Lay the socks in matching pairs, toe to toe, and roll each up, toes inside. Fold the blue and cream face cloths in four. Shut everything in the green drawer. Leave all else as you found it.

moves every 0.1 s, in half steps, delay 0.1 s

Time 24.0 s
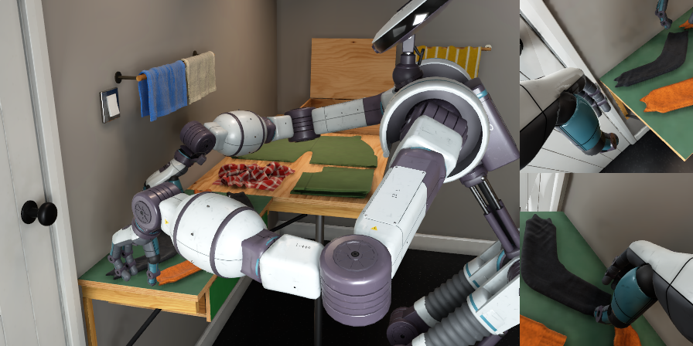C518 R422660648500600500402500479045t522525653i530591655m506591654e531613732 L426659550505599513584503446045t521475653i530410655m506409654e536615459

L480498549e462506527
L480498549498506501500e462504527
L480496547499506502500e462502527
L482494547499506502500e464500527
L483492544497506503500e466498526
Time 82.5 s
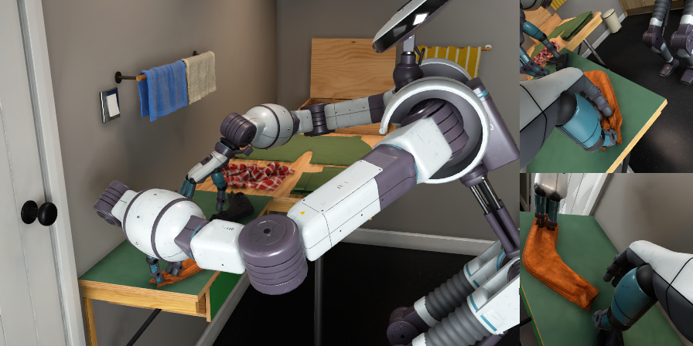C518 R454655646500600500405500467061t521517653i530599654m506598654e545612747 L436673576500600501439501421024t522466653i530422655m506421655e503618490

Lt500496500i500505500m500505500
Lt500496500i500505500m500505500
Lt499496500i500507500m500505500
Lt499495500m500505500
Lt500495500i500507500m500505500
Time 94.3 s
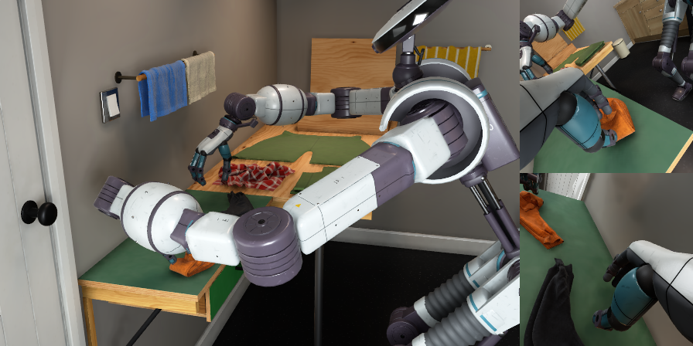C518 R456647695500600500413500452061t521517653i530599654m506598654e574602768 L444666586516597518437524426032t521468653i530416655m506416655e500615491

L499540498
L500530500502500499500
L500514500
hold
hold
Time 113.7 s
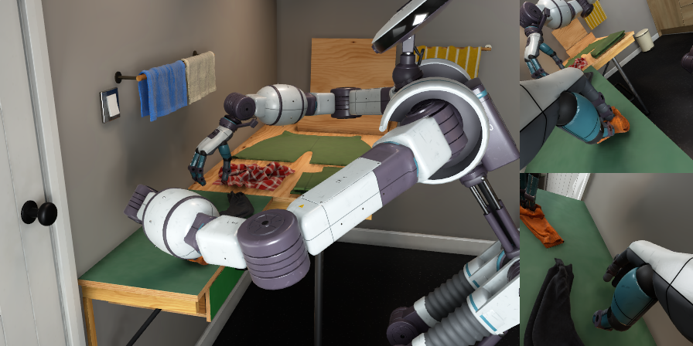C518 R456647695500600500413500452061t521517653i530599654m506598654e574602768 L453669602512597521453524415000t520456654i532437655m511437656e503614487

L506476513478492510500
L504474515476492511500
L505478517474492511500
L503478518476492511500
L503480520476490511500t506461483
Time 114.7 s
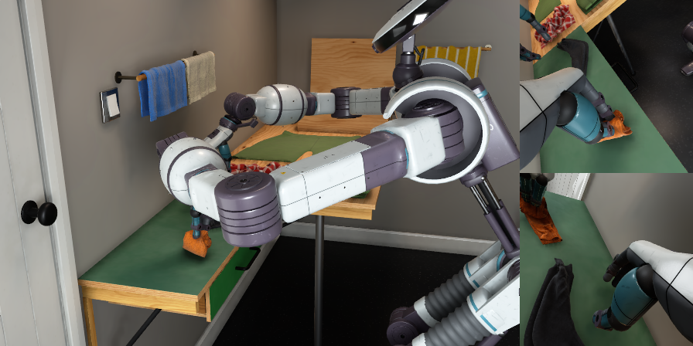C518 R456647695500600500413500452061t521517653i530599654m506598654e574602768 L454658611492596473468472409000t520456654i531438655m511437655e490597500

L500490516486494508500
hold
hold
hold
hold
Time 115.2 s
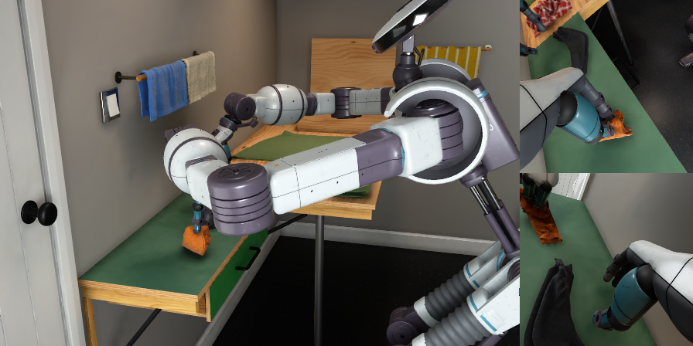C518 R456647694500600500413500452061t521517653i530599654m506598654e574602768 L454657612490594467472466410000t520456654i531438655m511437655e488595503

hold
L501502502
L502502501
hold
hold
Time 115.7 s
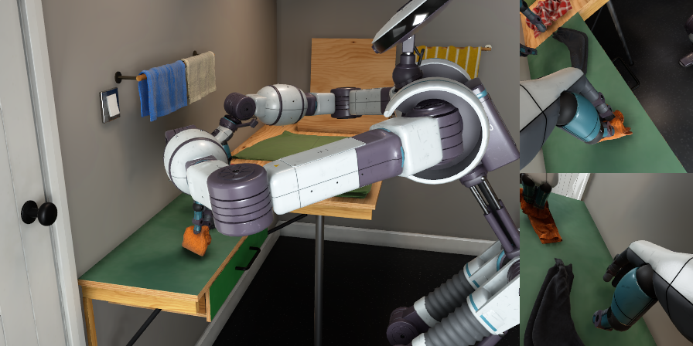C518 R456647695500600500413500452061t521517653i530599654m506598654e574602768 L455657613490594467472466410000t519456654i531438655m511437656e488596503

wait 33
R510486520500502500500 L500500506492500502500
R519472540500504500500 L497500513487498504500
R525466553500504500500 L499500519483496505500
R531468558499506498500i500499500 L501502518482494503500
R531466560499506498500 L498502517483494505500
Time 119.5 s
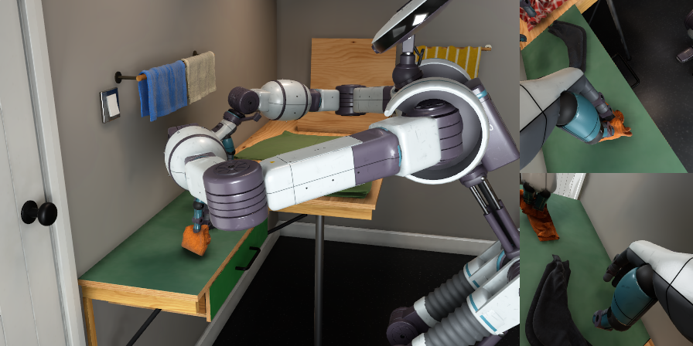C518 R460641703500600500411500454061t521517653i530599654m506598654e582598772 L454657615488590458474456414000t519457654i531438655m511437656e484594511

R529468558500506500500e549474520 L498502517481496505500
R529476558500506500500 L498502517481496505500
R531480560499508498500 L499502519481494505500
R532482562499510498500 L499504519481494505500
R532482562500510500500 L499504519483496505500e484484548
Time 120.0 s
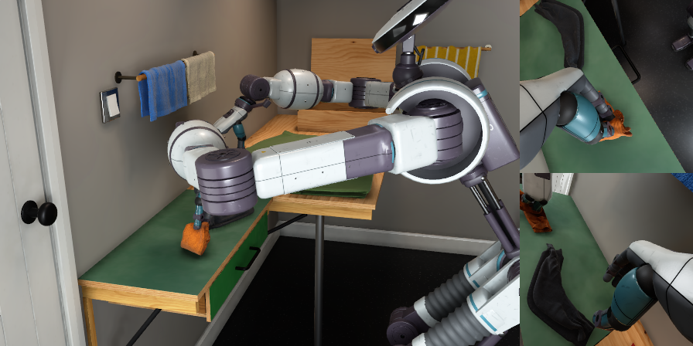C518 R468635718500600500409500459061t521517653i530598654m506598654e593594776 L454658618487582444480442421000t519457654i531438655m511437656e480592521

R534486561500510500500 L499506519483496505500
R536486561500510500500 L499508519480496503500
R537488560500510500500 L501512518480498503500
R537488560499510498500 L499512519481498505500
R539488560501510498500 L499514519481496505500
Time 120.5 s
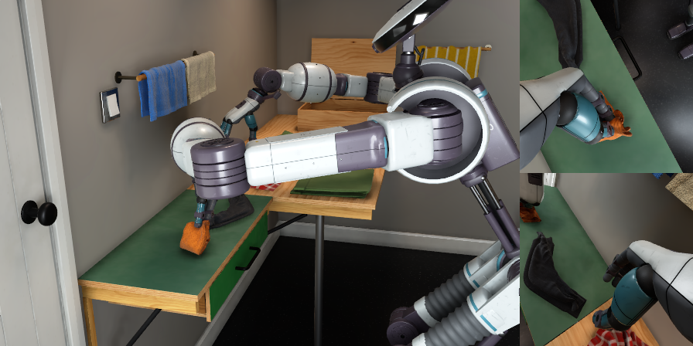C518 R478630736500600500405500469061t521517653i530598654m506598654e611589779 L453660623486568428486427433000t519457654i531438654m511437656e475589538

R540488562502510499500 L501516518482496503500
R540490562500510500500 L500516516482496503500
R540492562500510500500 L501516518480496503500
R541496559500510500500 L501518518480496503500
R538498556500510500500 L498518517484498502500
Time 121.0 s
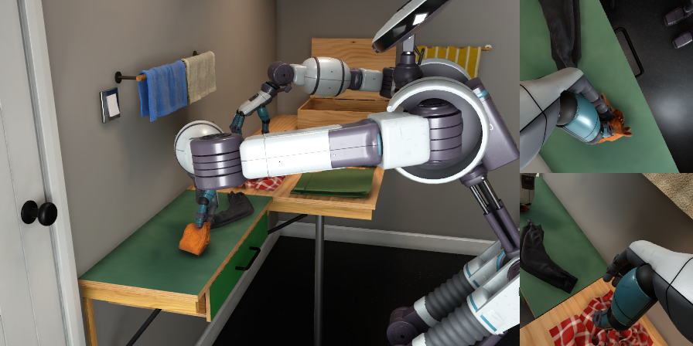C518 R488628751500600500403500478061t521517653i530598654m506598654e623586780 L453663627487556418491417445000t519457654i531438654m511437656e474590550

R531498543500508500500 L499514513488498503500
R520498528500506500500 L500510508492498502500
R510500512 L499506504496500501500
R501500504
L499500498
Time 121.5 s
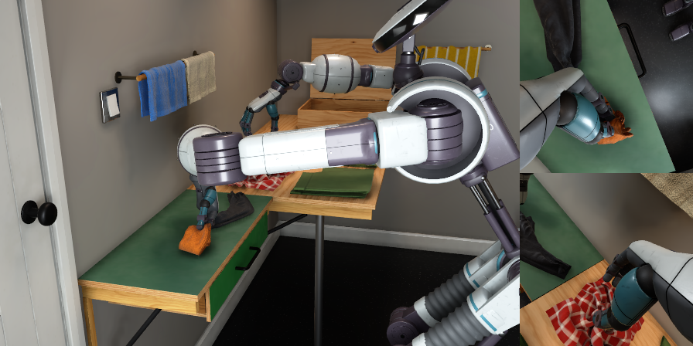C518 R495627761500600500401500484061t521517653i530598654m506598654e632583779 L453666630488547412493412454000t519457654i531438654m511437656e474592559

hold
hold
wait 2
L499500498
hold
hold
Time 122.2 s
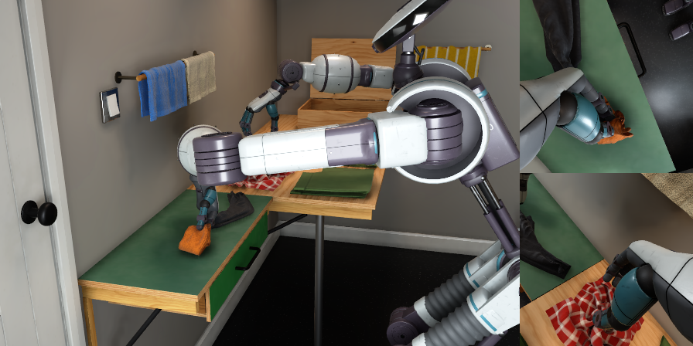C518 R495627761500600500401500484061t521517653i530598654m506598654e632583780 L453666630488547412493412454000t519457654i531438654m511437656e474592559

hold
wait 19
Lm496514492
hold
hold
Li497523489
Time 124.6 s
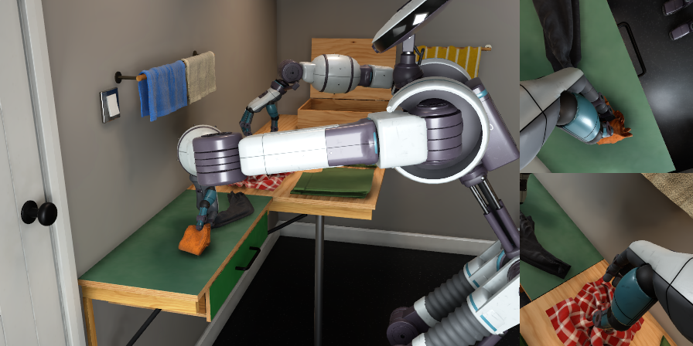C518 R495627761500600500401500484061t521517653i530598654m506598654e632583780 L453666630488547412493412454000t518456654i531438654m504438655e474592559

hold
hold
Lt508461483
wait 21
L500502508498500501500
L500504515
L501506518498498501500
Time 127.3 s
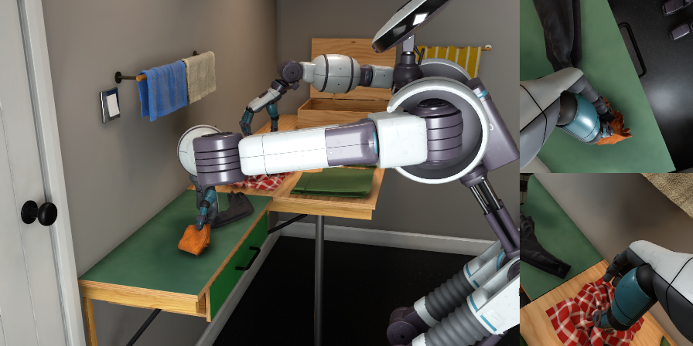C518 R495627761500600500401500484061t521517653i530598654m506598654e632583780 L453666631488546412493411454000t517456654i530438655m503439655e474592559

L501504518e500496523
L503504518498500501500
L500504516
L502506514
L501504512
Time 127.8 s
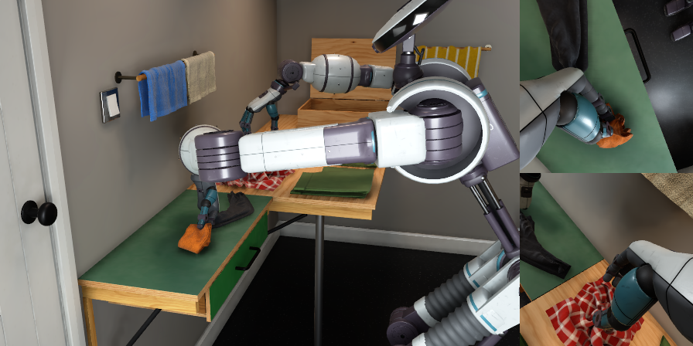C518 R495627761500600500401500484061t521517653i530598654m506598654e632583780 L454667636488545411494411455000t517456654i530438655m503439655e474592566

L500502508
hold
hold
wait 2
L495502504
L491502507
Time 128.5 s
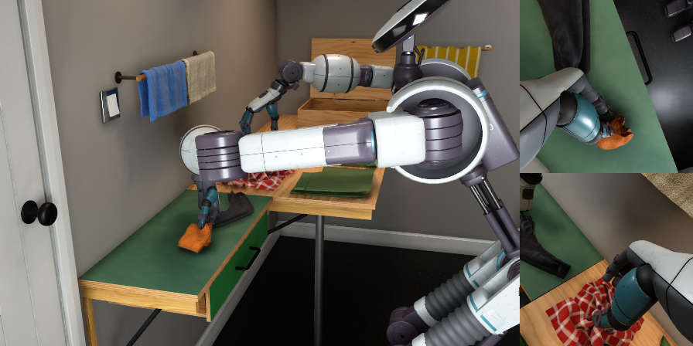C518 R495627761500600500401500484061t521517653i530598654m506598654e632583780 L454668637488545412494411455000t517456654i530438655m503439655e474593567

L492504508500502500500
L492502508
L495502505
hold
hold
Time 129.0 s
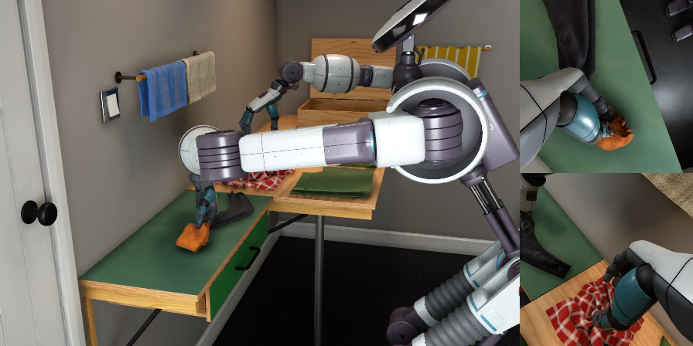C518 R495627761500600500401500484061t521517653i530598654m506598654e632583780 L452668639488545412494411455000t517456654i530438655m503439655e474593569

hold
Lt508465485i498520490m503510494
Lt506480493i499506497m503500498
Lt504499498i499488501m502489499
Lt504506500i499487500m501486500
Lt504509500i499486499m501487500
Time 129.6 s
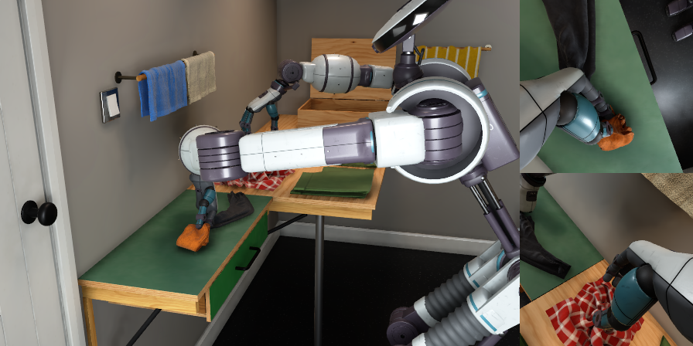C518 R495627761500600500401500484061t521517653i530598654m506598654e632583780 L452668638488545412494411455002t519454652i530431655m506431654e474593569

Lt502508501i500489499
Lt500503500i500496500
Li500501500
Lt499499500
Li500502500m499497501
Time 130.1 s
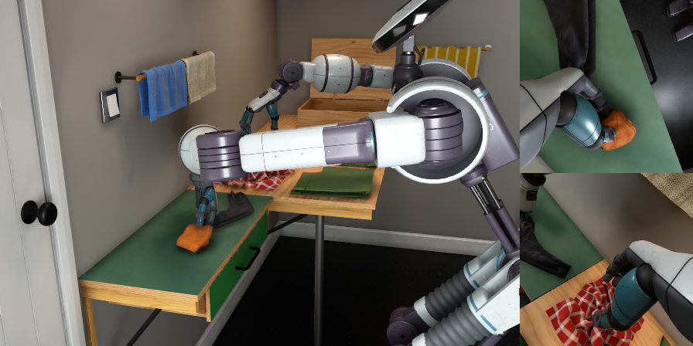C518 R495627761500600500401500484061t521517653i530598654m506598654e632583780 L452668638488546412494411455019t522462653i530422654m506424654e474593569

Lm499496501
hold
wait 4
L501500518502500499500
L503494532506500498500
L504484536512500497500
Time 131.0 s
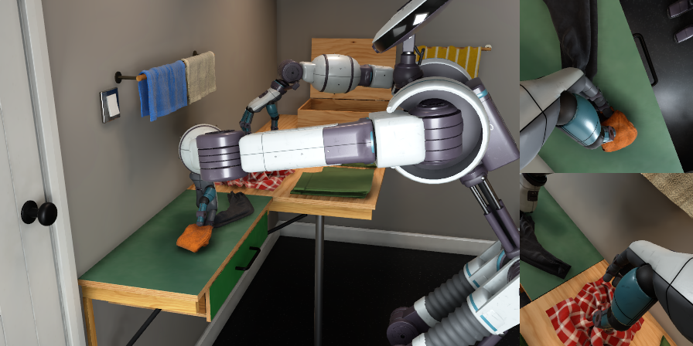C518 R495627761500600500401500484061t521517653i530598654m506598654e632583780 L452668642488548413493412453019t521461653i530423654m505420655e475593571

L504474530518500497500m500502500
L503464520524502497500
L501458512528504496500e495482452
L500458506530504496500
L501464504528502494500m500501500
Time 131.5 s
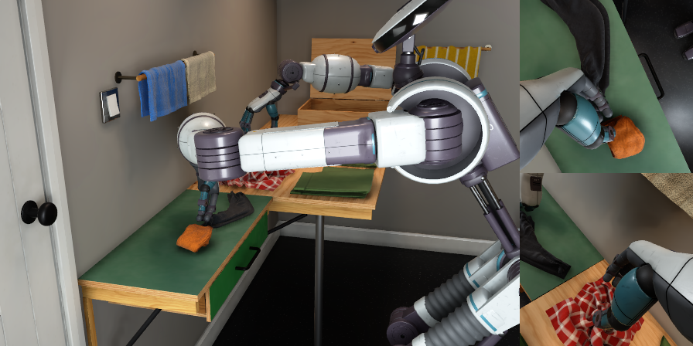C518 R495627761500600500401500484061t521517653i530598654m506598654e632583780 L453659648487567426489425434018t521461653i530423654m505422655e474590563

L501470504527504493500
L499474504527506493500
L499478502527506493500
L501480502528508494500
L501480502528508494500
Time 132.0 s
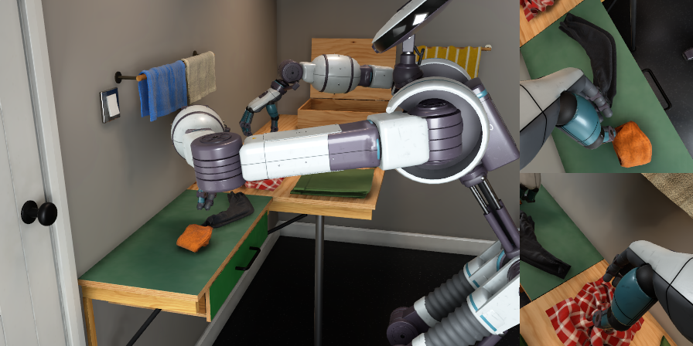C518 R495627761500600500401500484061t521517653i530598654m506598654e632583780 L453652650488584447481445418018t521461653i530423654m505423655e474592549

L500482500527508493500e506510455
L499486498527506493500
L499488498525506493500
L499494498523506494500
L499496498521506494500
